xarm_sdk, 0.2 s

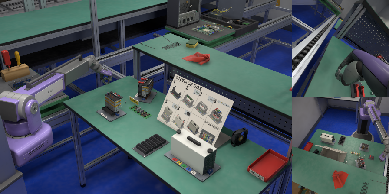R 877 161 52, 0 0 -100, 87 -50 0, 0, tips 15 38 122, 16 60 122, 7 32 71, -9 27 67, -17 31 57. Base. Camera -689 -1171 1165, 72 46 -52, 54 -84 0
arm.set_servo_cartesian([877.0, 160.7, 52.0, -179.9, 0.1, 60.0])
arm.set_gripper_position(0)
arm.move_thumb(14.6, 38.3, 121.5)
arm.move_index(16.0, 60.3, 121.8)
arm.move_middle(6.9, 32.2, 70.9)
arm.move_ring(-8.7, 26.7, 67.4)
arm.move_little(-16.6, 31.0, 57.1)
base.move(0.0, 0.0, 0.0)

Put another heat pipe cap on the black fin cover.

arm.set_servo_cartesian([877.3, 160.3, 89.7, -179.9, 0.0, 60.0])
arm.set_gripper_position(5)
arm.move_thumb(15.8, 47.0, 118.3)
arm.move_index(16.9, 52.0, 120.0)
arm.move_middle(6.9, 32.1, 70.6)
arm.move_ring(-8.6, 26.7, 66.6)
arm.move_little(-16.3, 31.0, 57.3)
